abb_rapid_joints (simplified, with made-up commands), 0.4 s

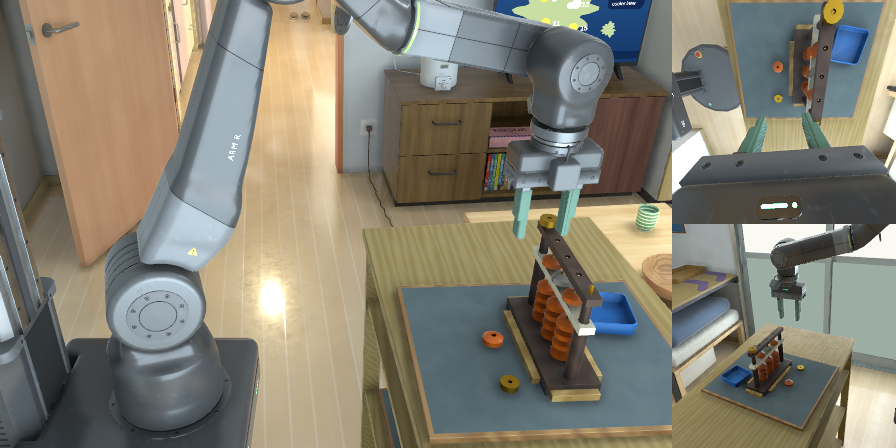R joints -17 31 73 0 76 100, 570 92 1074, 0 0 -100, 99 13 0, 51. Torso joints 458. Base. Camera 285 -685 1534, 1 86 -51, 100 -1 0
MoveAbsJ [-17.5,30.6,73.5,0.1,75.8,100.1], v10, fine, tool0;
g_MoveTo 50.5;
Set_torso [458.0];
Set_base [0.0,0.0,0.0];

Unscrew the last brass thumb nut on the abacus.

MoveAbsJ [-24.9,38.6,60.7,0.0,80.9,136.8], v300, fine, tool0;
Set_base [-0.2,0.0,0.0];
